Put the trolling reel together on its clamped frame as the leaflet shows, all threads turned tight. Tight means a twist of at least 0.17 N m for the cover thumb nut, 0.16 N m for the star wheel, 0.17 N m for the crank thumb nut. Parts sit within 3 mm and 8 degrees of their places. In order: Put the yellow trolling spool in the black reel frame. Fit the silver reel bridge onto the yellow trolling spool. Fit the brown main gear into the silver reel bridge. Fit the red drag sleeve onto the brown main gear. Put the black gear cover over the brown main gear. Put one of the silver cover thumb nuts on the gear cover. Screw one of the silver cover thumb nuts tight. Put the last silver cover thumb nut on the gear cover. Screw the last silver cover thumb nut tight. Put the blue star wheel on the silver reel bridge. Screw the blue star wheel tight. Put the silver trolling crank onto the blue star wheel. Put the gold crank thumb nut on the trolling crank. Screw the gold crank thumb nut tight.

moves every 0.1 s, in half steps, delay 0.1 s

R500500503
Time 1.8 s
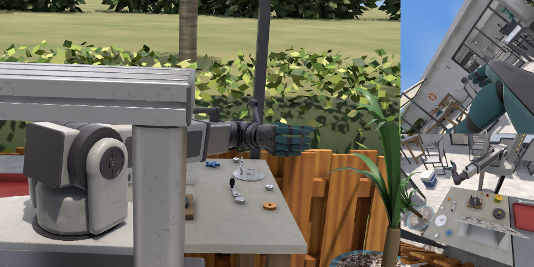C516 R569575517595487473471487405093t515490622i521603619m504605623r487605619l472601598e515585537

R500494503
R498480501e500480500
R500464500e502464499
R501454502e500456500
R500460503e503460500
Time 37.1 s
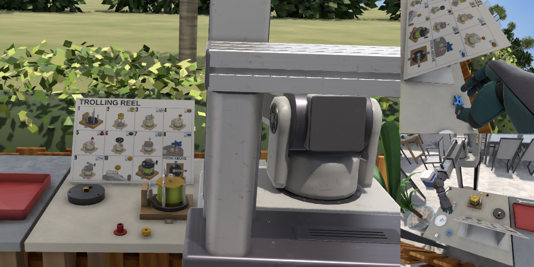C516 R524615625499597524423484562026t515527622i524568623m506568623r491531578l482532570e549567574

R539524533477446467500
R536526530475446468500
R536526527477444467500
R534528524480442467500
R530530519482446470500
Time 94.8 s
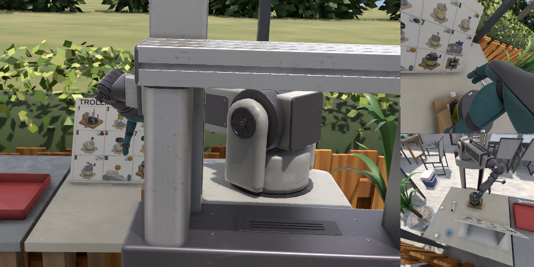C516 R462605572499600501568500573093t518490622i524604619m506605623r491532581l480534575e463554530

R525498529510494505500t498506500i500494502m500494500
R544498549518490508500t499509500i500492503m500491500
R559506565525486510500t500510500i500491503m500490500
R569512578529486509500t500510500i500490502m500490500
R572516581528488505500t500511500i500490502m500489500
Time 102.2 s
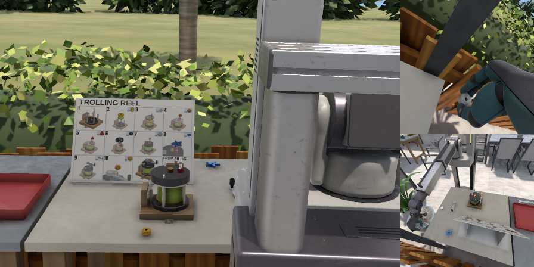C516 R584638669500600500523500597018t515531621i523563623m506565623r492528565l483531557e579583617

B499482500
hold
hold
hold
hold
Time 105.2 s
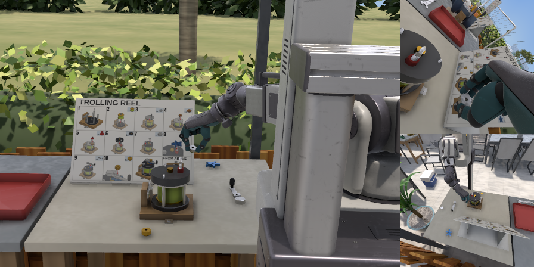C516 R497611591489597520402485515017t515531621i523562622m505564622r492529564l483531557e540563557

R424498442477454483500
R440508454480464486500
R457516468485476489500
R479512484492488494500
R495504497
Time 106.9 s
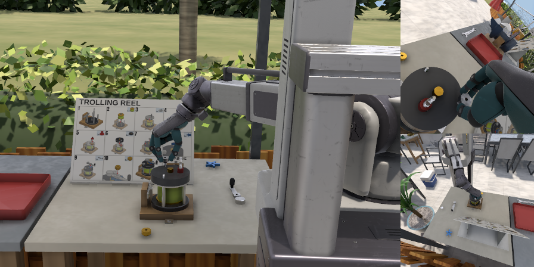C516 R479615576499600500402499480017t515531621i523562622m505564622r492529564l483531557e518563564

hold
hold
Rt500513496
R501500502
R501504502
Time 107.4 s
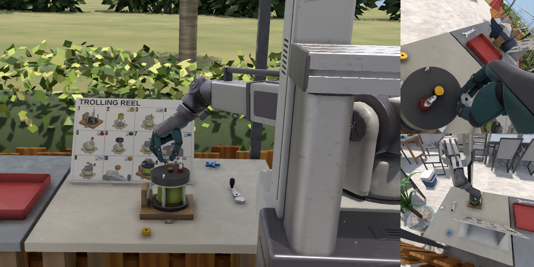C516 R479615576499600500402499480017t514531622i523562622m505564622r492529564l483531557e518562564

R500508500499500498500
R500510500
R501510502t501511497i500495499m500494498
Rt500508498i500496499m501495498
R501502502t500510497
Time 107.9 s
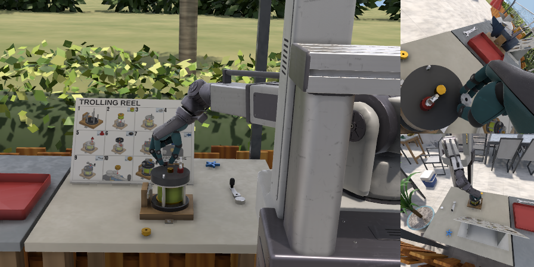C516 R479617576500600499402500480017t514530622i524562622m506564622r492529564l483531557e518564564

Rt501509497
Rt501510497
R503500500500506500500t501514496i499494499m499493498
R501500502500542500500t502522492i498490498m499489496
R500502500500580500500t503522491m499488495
R500502500500596500500t503522492i498490497
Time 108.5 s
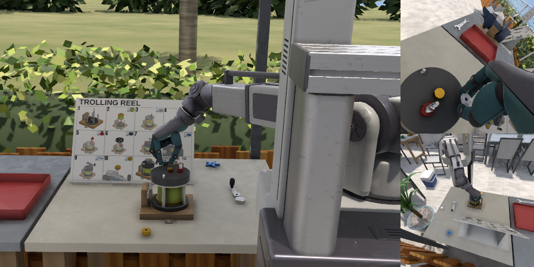C516 R479617576500600499400500502016t514531622i524561623m506564622r492529564l483531557e519564561

R500500500501598502500t503519494i499492498m500490496
R498500501503598500500t502516495i499494499m500491497
R498502501502600499500t502514496
R498502501502600499500t502512496i499496499m500492497
R498502501503600500500t503509497i499497499m500493497
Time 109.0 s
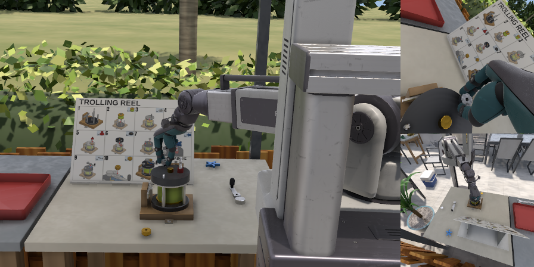C516 R478617576500600499435501576016t513532622i524560622m506565623r492529564l483531557e514564539

R498502501502602499500t503507498i499498500m500494498
R500502503502600499500t503506498
R500502503502600499500r500501499l501500501
R500502503500602497500t502507498m499492497
R501502502499600498500t502509497i499496499m499491497
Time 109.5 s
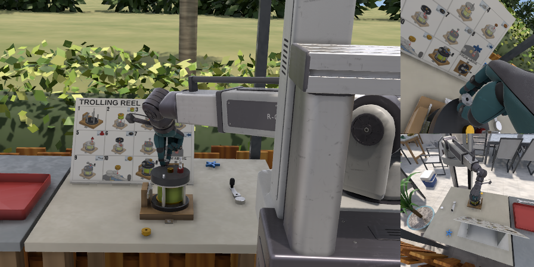C516 R478617577499600500533500594017t514532622i523561623m507566623r492529564l483531557e494564532

R503502503499600498500t502510497i499495499m499490497
R503502503499600498500i499494499
R501502502499592498500t500508498i499495499m500493498
R500502500496558498500t500503499i500499500m500498499r500500499l501500500
R500502500496522498500t499500500i500501500m500501500r500499500l500500499
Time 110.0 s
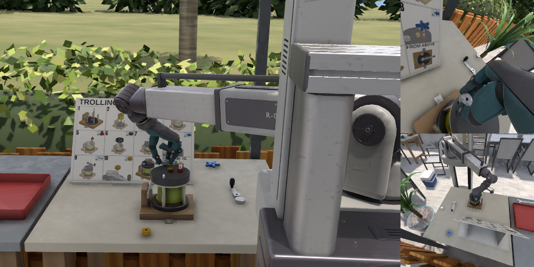C516 R478617578499600502592500540016t515532622i523561623m506565623r492529564l483531557e473565546

Rt500499500i500501500m500501500r499500500l499500500
Ri500501500m500501500r500501500l500500501
Rt500499500i500501500r500501500l500500501
Rt500497500i500503500m500503500
Rt500494500i500511500m500506499r500500503l500500502
Ri500512499r499500506l500499506
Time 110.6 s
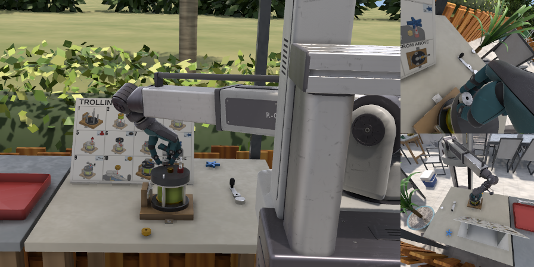C516 R478617578500600500595500531021t515530622i524564623m506569623r492530565l483531557e471565548

Rt500496500i500506499m500501500r499500504l500501510
R501498502i500499499r499501508l500500505
Ri500497500m501498500r500501507l500500502
Rl500501502
Ri500499500m500499500r500501503l500502506
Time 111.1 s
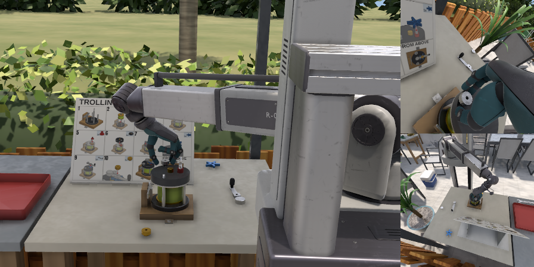C516 R478617577500600500595500531032t515524622i524572623m506572623r492530575l482531564e471565548

hold
hold
R501500502500454500500
R501500502500408500500l500500501
R503498497500392500500
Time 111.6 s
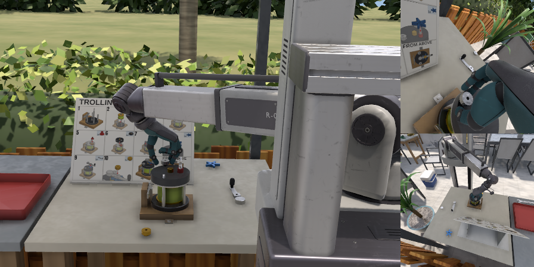C516 R478618578500600500590500543032t515524622i524571623m506571623r492531578l482533570e473565546

R502498499500392500500
R503498500501390502500
R503500500501390502500
R504500499501390502500
R504498499501390502500
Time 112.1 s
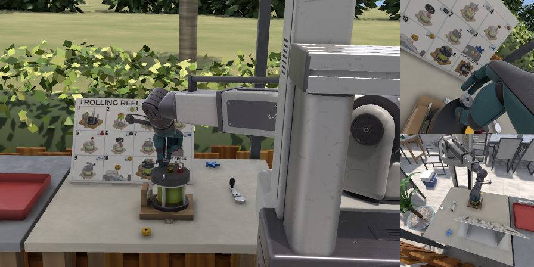C516 R478618577501600499510501599032t515524622i524571623m506571623r492531578l482532570e496564532

R506498500500396503500
R504498502500400503500
R504500502500400503500
R505500503498398501500
R504500505498394501500
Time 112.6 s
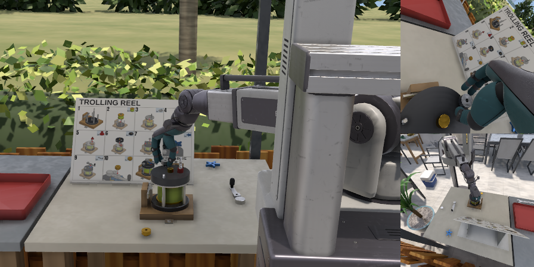C516 R478618576502600500429501570032t515524622i524571623m506571623r492531578l482532570e516564542

R503498503497392503500i500501500
R503498503497390503500t500504500i500497500m500496500
R503500503498390501500i500493500m500495500
R503500503497390500500t500504500i500491500m500495500
R503498503496392498500t500499500i500496500m500495500
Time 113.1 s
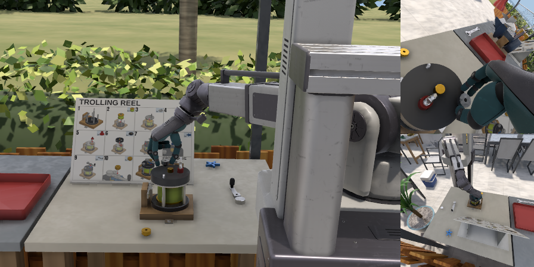C516 R478618577501600502405501468027t515526622i524568623m506568623r492531578l482532570e515564567

R503498503497454500500t500501500m500499500
R501498502497544500500t501511497i499496499m500496498r500499498l501500499
R504498499498594501500t503525491i498488497m500489495r500499496l501499496
R503498500498608501500t504533485i497484495m499485493
R501498502500608503500t505530486i498485495r500499496l501499496
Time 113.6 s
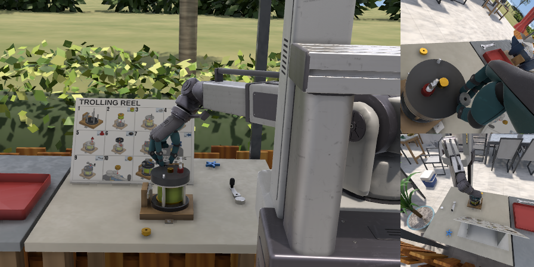C516 R478618577501600501413502451018t514529621i524563623m506563622r492531578l482532569e514565569

R500498500501608502500t505528488m500488495r500499496l501500496
R500498500501608502500t505527489i498486496m500489496r500499496
R500496500501604502500t506525490i498488497m500490496r500499496l501500496
R500496500503602500500t506522491i498490497m500491496r500499496l501500496
R499498498503602500500t505517494i498491498m500493497r500499496l501500496
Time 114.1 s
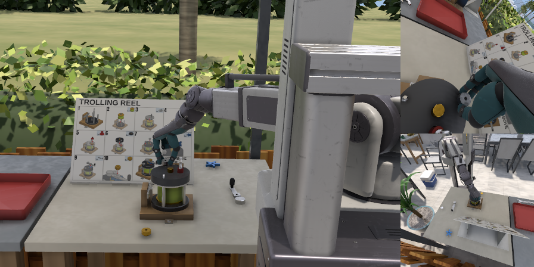C516 R479618577501600499413501549016t513531621i524562623m506562622r492529572l483531563e517564545

R497498500503604500500t504513496i498494498m500495498r500499496l500500496
R498498501503606500500t504511497m500495499r500500496
R500498503503608500500t504509498i499495499m500496499r500500496
R500498503502608499500
R498498504502610499500t505509497r500501497
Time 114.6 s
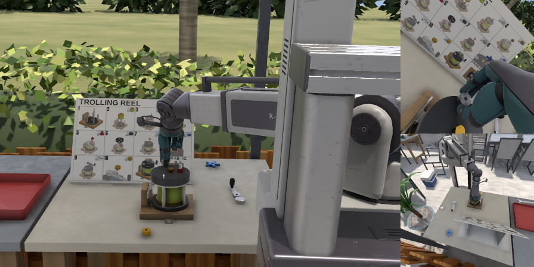C516 R479618577500600499492501600017t513530622i524562623m506563622r492528566l483531557e500564532

R498498504502610499500
R501500504499610498500t502505499i500498500m500498499r500500499
R501500504499610498500t500500501i500501500m501500500r500499501
R500498506499588498500t500499500m500501500
R500498506499548498500i500501500m500501500
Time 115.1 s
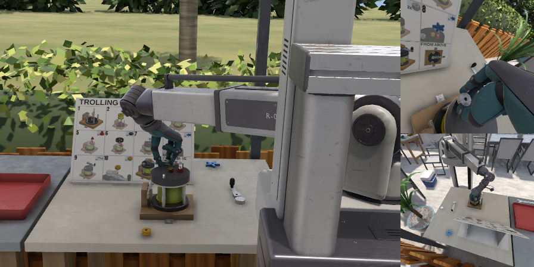C516 R479618577499600501587501550019t513529622i524562623m506563622r492528564l483531556e476565543

R501498502499492498500t501500499i500501500
R500500500499436498500t500499500i500502500m500501500
R500500500499402498500t500495500i500505500m500504500r500500501l500500501
R500498500500392500500t501495500i500509500m500507500r500500503l500500502
R502498499500390500500t501497500i500506500r499502507l499500507
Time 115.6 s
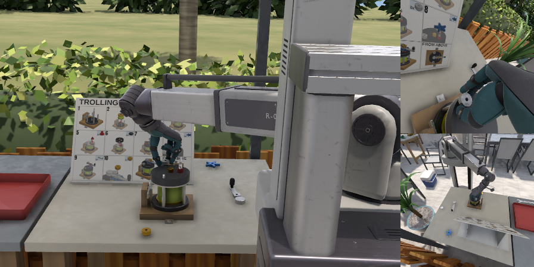C516 R479618578500600500574500567024t514526622i524565623m506566623r492528565l483531557e479565540

R502498499501390502500m500502500r499502507l500499508
R502500499501390502500r499502508l500501509
R503500500501392502500r500500504l500500505
R503500500501394502500r500501503l500500504
R504498502500398503500r500501502l500501502
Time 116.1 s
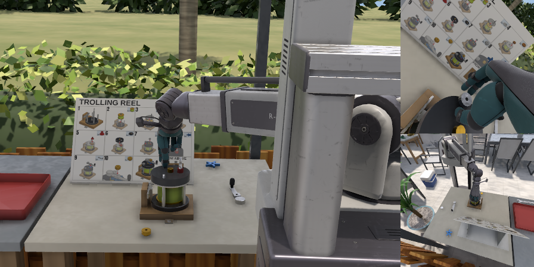C516 R478618577501600499479501598033t514523622i524571623m506571623r491530576l482531567e504564533

R505498503500400503500l500501502
R504500505500398503500l500501502
R503500503498396501500l500501502
R501500502498394501500
R500500503497390503500t501503500i500496500m500498500
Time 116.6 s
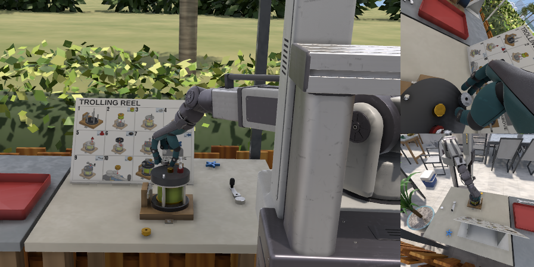C516 R478618577502600501408502538033t514523622i524571623m506571623r491531578l482532570e518564548

R501500504496388501500t501505500i500493500m500495500
R503498503497390500500t500505500i500493500m500495500
R503498503497390500500t500505500i500494499m500495500
R501498504496418501500t500501500i500498500
R500500503497500500500t501510497i499495499m500496498r500500498l500500499
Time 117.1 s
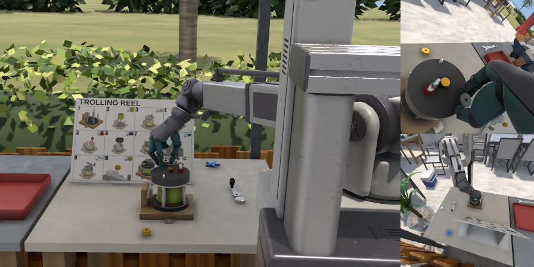C516 R479618576501600502420502440022t515528622i524564623m506566623r491531578l482532570e511565574

R501500502497572500500t502519492i498489497m500492496r500499496l501499496
R503498500498604501500t502525489i498486496m499490495
R502498499498610501500t504524490r500499496l502499496
R500496500501610502500t505526490i498485496m499490496r500499496l502500496
R500496500501608502500t506525490r500499496l501500496
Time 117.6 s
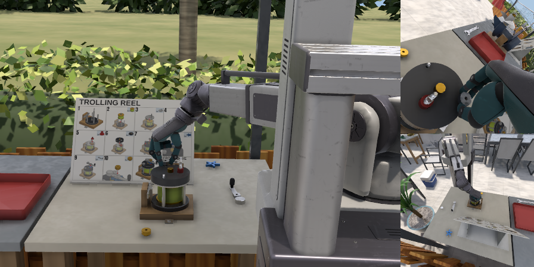C516 R479618577501600500401501490016t513531621i524561623m506562621r492530575l483531566e518565562

R500496500501606502500t505524490i497487496m500491496r500499496l501499496
R500496500501604502500t505519493i497490498m500494498r500499496l500499496
R500496500501602502500t505515495i498492498m500496499r500499496
R500496500503604500500t505513496i499492498r500499496l500500498
R498498501503606500500t505511496i499493498r500500496l500501498
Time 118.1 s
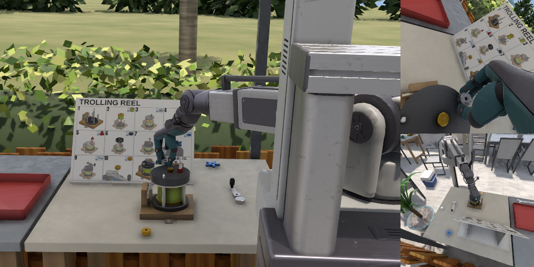C516 R479618577501600498437502578016t513530621i524562623m505563622r492529569l483530559e514564539

R498498501503610500500t505510497m500496498r500500496
R500496503502610499500
R500498503502610499500t505511497r500500497
R500498503502610499500t505513496i498492498m500495498
R501498504500608497500t504510497i499494499m500497499
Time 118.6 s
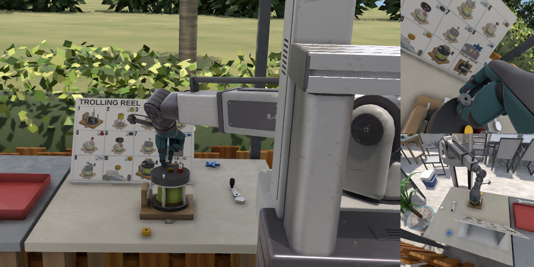C516 R479618577499600500533501594017t514530622i524561623m505562622r492528565l483531557e492565533

R500498506499610498500t501503499i500498499m500499499r500501500
R500498506499604498500t499500500i501500500m500501500r500500501
R501496504499568498500t500499500i500501500
R501496504499530498500t501499500m500501500
Ri499502500
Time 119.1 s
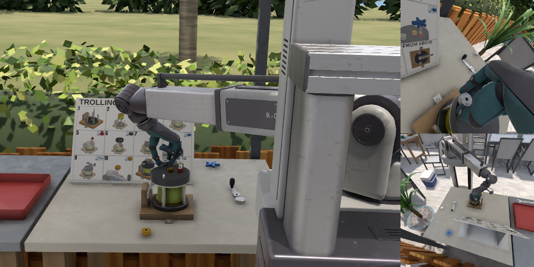C516 R479618578499600501594500534020t513528622i525562623m505565622r492528566l483531557e473565547

R501500502t501497500i500503500m500502500
Rt501495500i500508500m500506500r500500503l500500504
Rt501496500i500509500r500500505
Rt500499500i500505500m501504501r499502508l499500509
R501498502500494500500m501501501r499502506l499500505
